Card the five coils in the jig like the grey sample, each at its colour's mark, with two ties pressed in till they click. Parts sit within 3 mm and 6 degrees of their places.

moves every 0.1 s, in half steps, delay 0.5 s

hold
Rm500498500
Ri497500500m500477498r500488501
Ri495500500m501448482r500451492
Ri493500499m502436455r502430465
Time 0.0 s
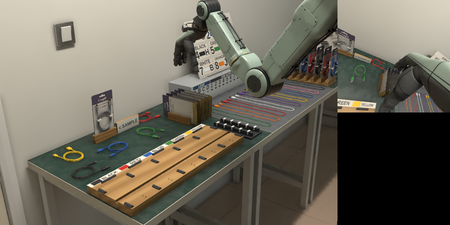C522 R515602635500600500449500586115t519487648i527625649m505626650r484626645e575596556

Rm502453450r503440438
Rm502480464r504472445
hold
Rm500498492r500500491
Ri500501500m500500495
R501502502500502500500t500503501i500497500m500500496
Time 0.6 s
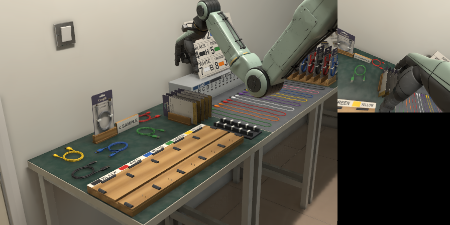C522 R515602635500600500449500586083t519487647i521622650m507557609r485554611e575596556

R500502504498504501500t500507501i500494500
R500502504498504501500t500510501i500491500
Rt500511500i500490500
Rt500510500i500490500
Rt500510500i500489500
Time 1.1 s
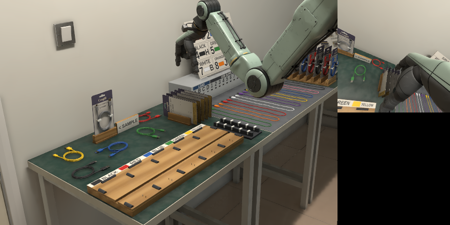C522 R515602635500600500449500586080t520487648i520620650m508553590r487548580e575596556

Rt500511500i500489500
Rt500511500i500489500 B499500500
Rt500511500i500489500 B491500500
Rt500510500i500489500 B479500500
Rt500510500i500489500 B466500500
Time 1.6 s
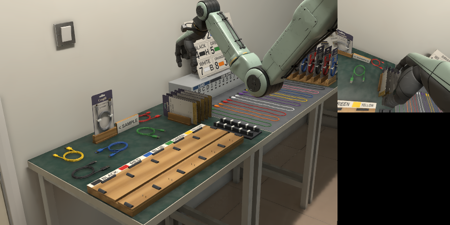C522 R515602636500600499451500587053t520505649i520602650m508552590r487548580e574596557

Rt500510500i500489500 B457500500
Rt500510500i501489500 B452500501
Rt500510500i501489500 B452500501
Rt500510500i501494500 B457500500
Rt500511500i501494500 B466500500
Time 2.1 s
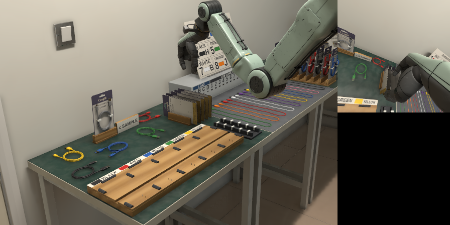C522 R519603629500600499451501587030t520520649i520587650m508552590r487548580e579596549

Ri500498500 B478500500
Rt500507498i501489497m500500499r500500498
Rt500501500i500498500m500501500r500500499
Rt500502500m500500501
Rt500506499i500496499m500500499
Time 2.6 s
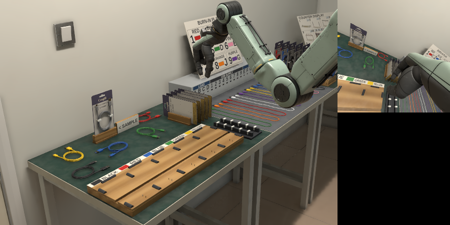C522 R532602606499600500451500587006t520537649i522572650m508552590r487548580e591596528

Rt502519494i503483493m500500496r500500497
Rt500499500i500501500m500499500r500500501
Rt500496502i499507503m500500502
hold
Rt499498501i499503501
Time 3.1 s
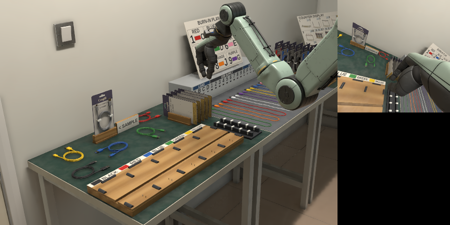C522 R532603606500600499451501587000t520544648i522565649m508553589r487548579e592596526

hold
R502500499500502500500
R501506506499510503500
R501512515498520505500
R501518520497528508500
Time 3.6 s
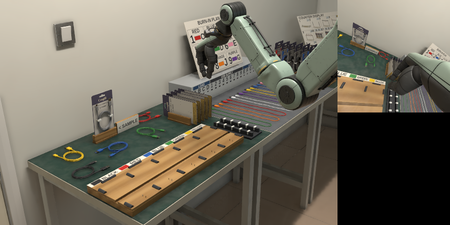C522 R532603606500600499451501587000t520543649i521569651m508553590r487548580e592596526

R502520521496532509500
R504520521496534509500
R502518521498534510500
R502520521498534510500
R504522521497534508500
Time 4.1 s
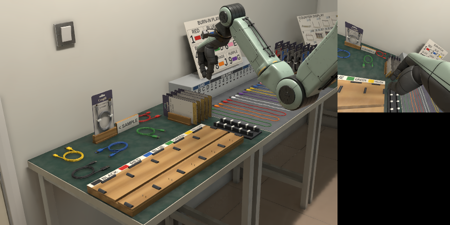C522 R532605609495600498464500593000t519543649i521569650m508553590r487548580e592596526

R503520523498534510500
R503520523501534511500
R504522521503534510500
R504522521503532510500
R502524521504532512500
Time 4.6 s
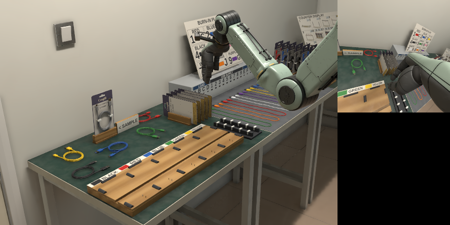C522 R533611615484599497499502600000t519543649i521569650m508553590r487548580e592596526

R502524521505534511500
R502524521505534511500
R500522522505532511500
R502524521508532512500
R502524521509532513500
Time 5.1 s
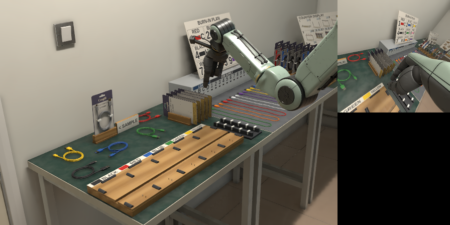C522 R533617621475597505528502596000t519543649i521570650m508553590r487548580e591596525

R502526521509532513500
R503526523511530512500
R503528523514530513500
R499530525514530513500
R491542530513528511500
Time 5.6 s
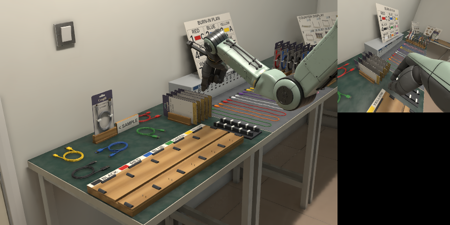C522 R533623628468593520557502582000t519543649i521570650m508553590r487548580e590596525

R483552533510524511500
R479554529506514508500
R480544522504506503500
R489524510
hold
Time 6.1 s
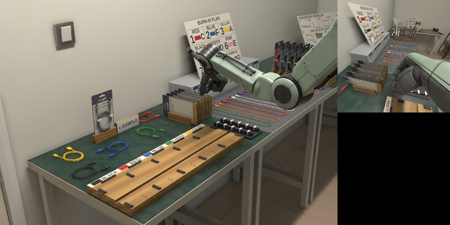C522 R533632636465585540577502563000t519543649i521570650m508553590r487548580e587594526

hold
hold
R498502501
R492512506
R485522510503500496500
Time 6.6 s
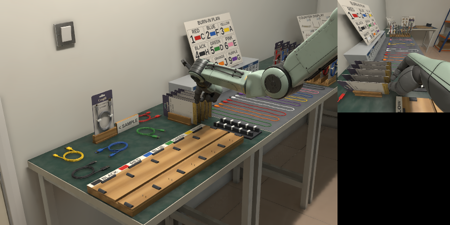C522 R529642642465582545582503558000t519543649i521570650m508553590r487548580e582588530

R483524511
R487520509
R491518509
R492516506
R496508505
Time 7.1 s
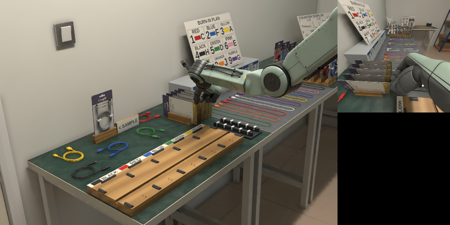C522 R528644643466582546582501558000t519543649i521570650m508553590r487548580e580586532

R498502501
hold
hold
Rt500503500i500498500
Rt501506500i501494500
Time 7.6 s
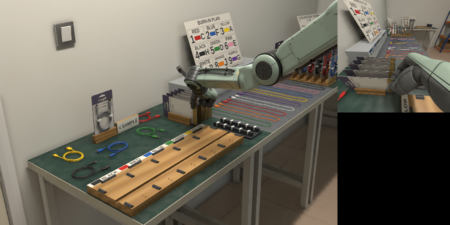C522 R525649645467582546582501558000t519543649i521570650m508553590r487548580e575579536

hold
Rt500505500i501494500
Rt500504499i501495499m500500499r500500499
Rt501509497i502490496m500500496r500500497
Rt501515494i502485494r500500496
Rt502516494i502486494m500500496r500500496
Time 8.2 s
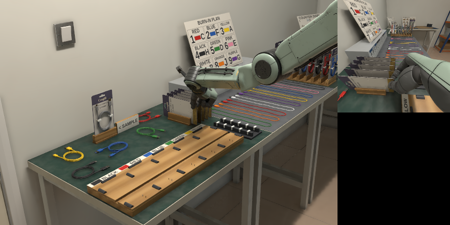C522 R525649645467582546582501558000t520547649i522565651m508553590r487548580e575579536

Ri502488495m500500496r500500496
Rt502516494i502489495m500500496r500500497
Ri502489495m500500496r500500497
Ri502489495m500500496r500501497
hold
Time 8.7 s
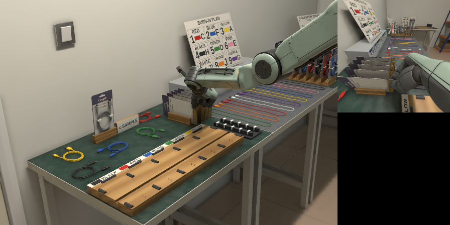C522 R525649645467582546582501558000t519547649i523561650m508553586r487548576e575579537

R499496498i502490495m500500497r500501497
R499472498m500500497r500501497
R499446498
R500432496i502487495m500501498r500502498
R498434487497500504500
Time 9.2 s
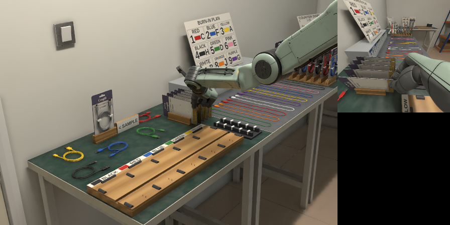C522 R525649645467582546582501558000t519547649i523561650m508553579r487549571e575579537

R491456464493498513500
R486482438489498519500
R483500419484498522500
R480508409482496525500
R480514405482496527500
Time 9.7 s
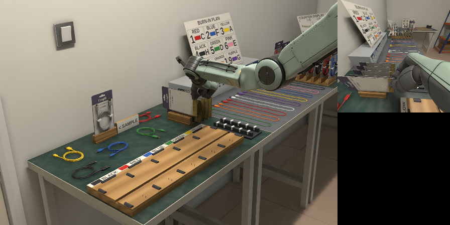C522 R524635643466582545582502558000t519550648i522563650m508554576r487551567e578584533

R480516405481496528500
R478516405481496528500
R477514404481496528500
R477514404478496527500
R478516405477496525500
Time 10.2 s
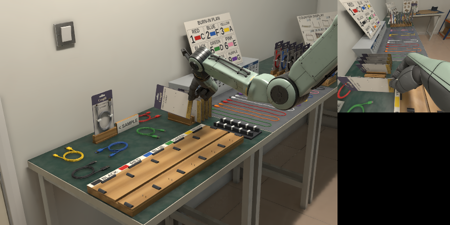C522 R519634621447578533577528558000t519550648i522563650m508554576r487552567e586597520

R478516405474496524500
R477516404473498523500
R477516404473498523500
R477516404473496523500
R477516404473496523500t503513495
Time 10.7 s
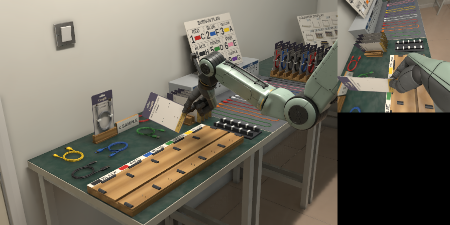C522 R512637593428567518564556552000t519550648i522563650m508554576r487552567e596606507

R477518404473496523500
R477518404473496521500
R477516404472496519500
R476516402472496519500
R476516405471496517500
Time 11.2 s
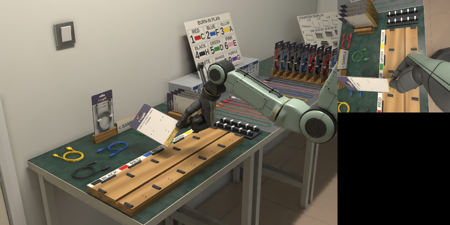C522 R505640566415552502549579537000t519550648i522563650m508554576r487552567e604611497

R476516405470494516500
R476516405470494516500
R477518404470496516500
R476518402468496516500
R478534410471496513500
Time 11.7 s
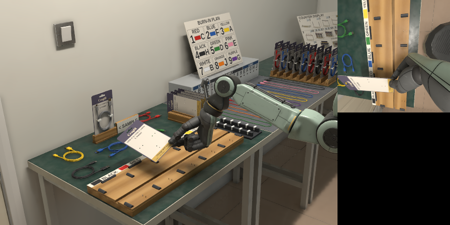C522 R498644538407534488533593515000t519549648i522563650m508554576r487552567e611614489

R481554424476496510500
R489564452481496507500
R497562481490498503500
R500542496
R500518500
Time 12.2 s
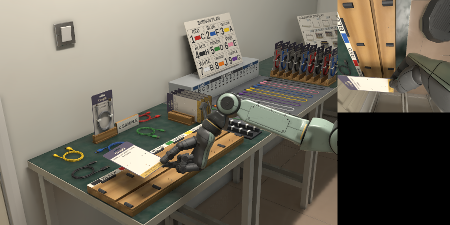C522 R490650509404515477518598488000t519549648i522563650m508554576r487552567e617615483

hold
hold
R501514502497498495500
R499524503497494490500
R498522501497496490500
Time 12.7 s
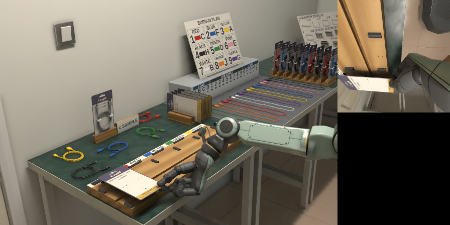C522 R489661505404511475516597482000t519549648i522563650m508554576r487552567e617615483

R498514501497498490500
R498506501497500486500
R500502500499500480500
R500502500499500480500
R497502499499500480500
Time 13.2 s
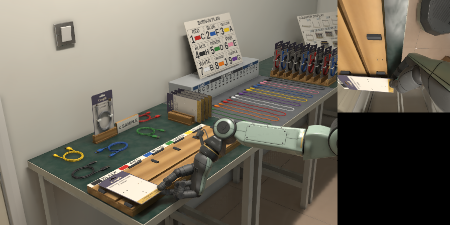C522 R489665505405516472522595480000t519549648i522563650m508554576r487552567e614615485

R497502499499498480500
R497500499498498483500t504513496i503485494
R500500500499500489500
R500500500
hold
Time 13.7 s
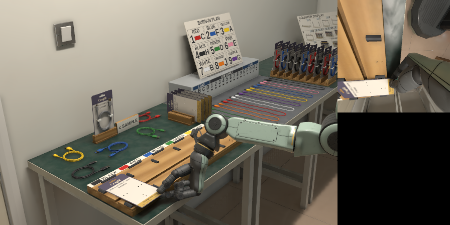C522 R489666505409530472537591479000t519549648i522563650m508554576r487552567e608613487

hold
Rt502507498i500493497
Rt499500500i500499500
Rt500499500i500501500
hold
Rt501499500
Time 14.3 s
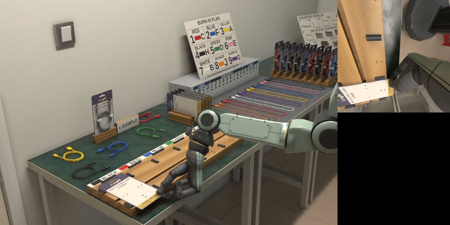C522 R489667505412537471544587478000t519549648i523565651m508554576r487552567e605613488

Rt501499500i500501500
Rt501496500i500503500
Rt501496500i500504500
Rt500497500
Rt500499500i499502500m500500502r500498504
R502498499m500499508r500497507
R504496495m500499506r500497508
R514494488t499499501i499500500m500497506r500499507
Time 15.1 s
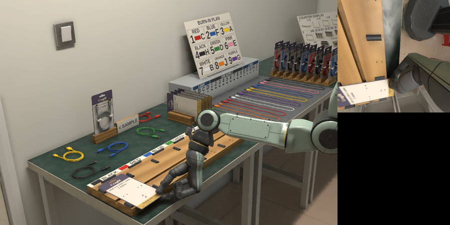C522 R489667505412537471544587478000t520544648i523568650m508554576r487552567e605613488

R527492477501500502500m500498505r500500505
R527474477503496505500t500499500
R517442485507490510500m500500503r500500502
R510420506513488511500m500501502
R510416533519488511500m500501502
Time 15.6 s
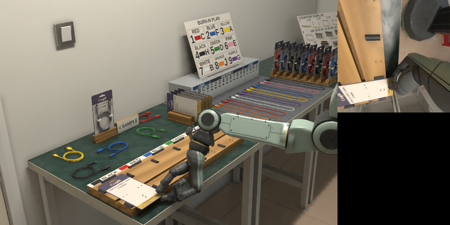C522 R491666503412537471544587478000t520543648i522570650m508552583r487548576e606613487

R518432561523492506500
R527458583527500500500m500501502
R531478594529506496500m500501501
R531486599529510496500
R530490602529510496500
